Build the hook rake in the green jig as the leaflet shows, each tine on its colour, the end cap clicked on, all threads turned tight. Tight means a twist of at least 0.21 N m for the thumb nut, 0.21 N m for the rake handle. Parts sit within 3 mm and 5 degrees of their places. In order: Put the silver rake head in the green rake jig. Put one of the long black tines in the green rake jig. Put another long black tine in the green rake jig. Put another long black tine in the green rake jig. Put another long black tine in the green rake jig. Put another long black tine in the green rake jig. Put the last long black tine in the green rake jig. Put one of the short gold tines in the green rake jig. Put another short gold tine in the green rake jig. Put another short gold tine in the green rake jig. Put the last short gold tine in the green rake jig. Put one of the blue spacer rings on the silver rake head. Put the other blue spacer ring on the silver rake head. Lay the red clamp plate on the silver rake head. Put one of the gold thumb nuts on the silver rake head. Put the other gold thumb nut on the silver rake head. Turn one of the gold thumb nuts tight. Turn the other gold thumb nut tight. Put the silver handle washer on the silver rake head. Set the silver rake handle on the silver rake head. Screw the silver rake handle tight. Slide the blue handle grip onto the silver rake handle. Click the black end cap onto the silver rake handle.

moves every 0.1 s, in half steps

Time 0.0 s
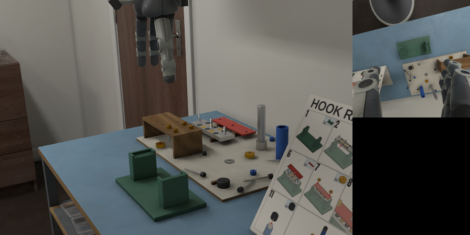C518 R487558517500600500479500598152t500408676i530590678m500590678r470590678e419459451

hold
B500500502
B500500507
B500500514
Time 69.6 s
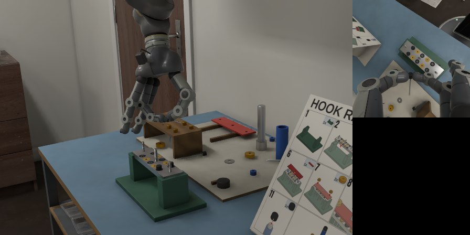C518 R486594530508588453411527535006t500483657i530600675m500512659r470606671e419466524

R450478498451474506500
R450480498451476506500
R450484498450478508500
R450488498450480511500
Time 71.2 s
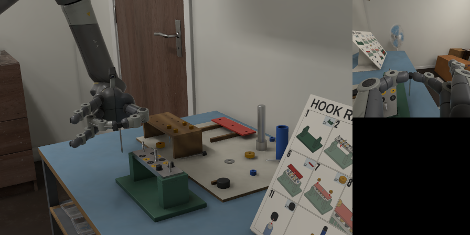C518 R459596527522507403402500478006t500483657i530600675m500512659r470606671e416499572

R517502504
R536504509
R542504509
R538504508
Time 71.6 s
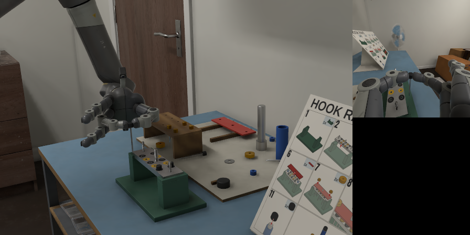C518 R466596529521507403402500479006t500483657i530600675m500512659r470606671e418501572

R532506508
R526508506
R514508501
R505510497
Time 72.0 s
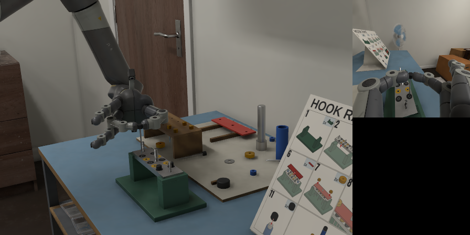C518 R471598529521507403402500479006t500483657i530600675m500512659r470606671e419504573

R501510496t500504498m500495499r500502499
R501508496
R500506497
R498506499t500505498m500493497
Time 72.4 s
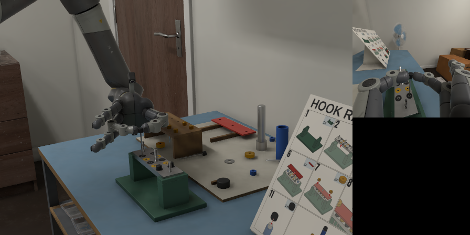C518 R471600529522507403402500478006t500483657i530600675m500513661r470608671e420506573

R500504500
hold
hold
hold
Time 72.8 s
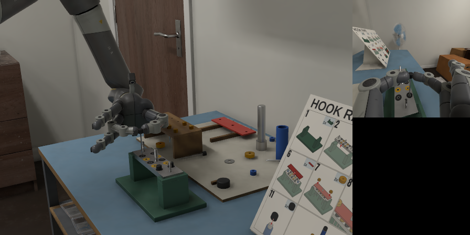C518 R471600529522507403402500478006t500484657i530600675m500513661r470608670e420506573

R500518500
R499536502
R499542502
R500542500
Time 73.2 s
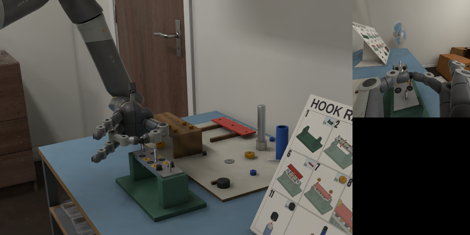C518 R471608529522507403402500478006t500484657i530600675m500513661r470608670e422512575

R500538500
R500532500
R500516500
hold
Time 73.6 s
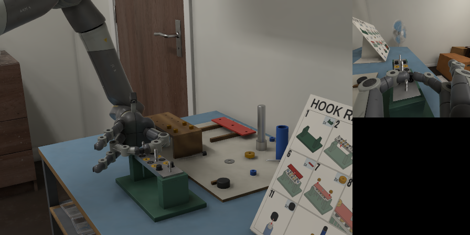C518 R471613529522507403402500478006t500484657i530600675m500513661r470608670e423517576

hold
hold
Rt500503498m500494497
Rt500501499m500498499
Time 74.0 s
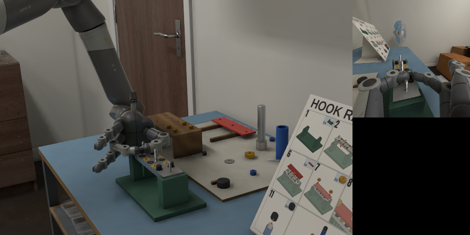C518 R471613529522508403402500478006t500484657i530600675m500513661r470608670e423517576

Rt500499500m500501500
Rt500498500m500502500
Rt500497500m500503500
Rt500495500m500504500
